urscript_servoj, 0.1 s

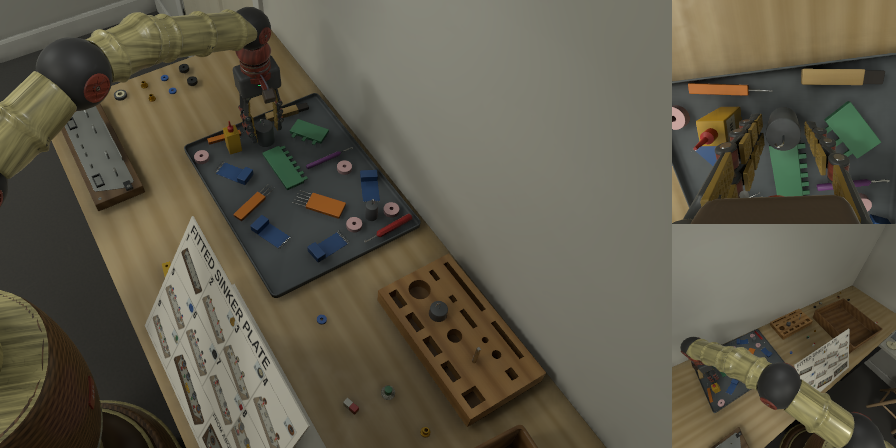R joints -41 54 13 50 0 62 -62, 637 519 54, 1 0 -100, 98 22 1, 52. Torso joints 185. Base. Camera 566 -592 1196, 12 57 -81, 98 -22 -1
servoj([-0.7092, 0.9473, 0.2346, 0.8704, -0.0073, 1.0795, -1.0812])
rq_move(154)
set_torso([0.185])
set_base([0.000, 0.000, 0.0000])

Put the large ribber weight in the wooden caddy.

rq_move(197)
